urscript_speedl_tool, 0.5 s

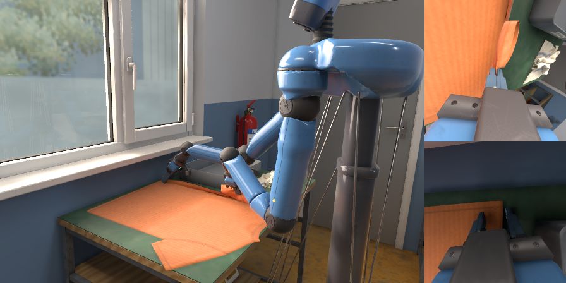R -235 526 1563, -51 82 25, 43 0 90, 46. L 128 469 1250, 23 83 51, 45 -56 70, 4. Base. Camera 546, 0 20 98, 100 -2 0

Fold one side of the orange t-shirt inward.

speedl(in_tool([0.002, -0.022, -0.001, 0.01, 0.00, 0.00]), a=5) # right
rq_move(239) # right
speedl(in_tool([0.000, 0.000, 0.000, 0.00, 0.00, 0.00]), a=5) # left
rq_move(255) # left
set_base([0.000, 0.000, 0.000])
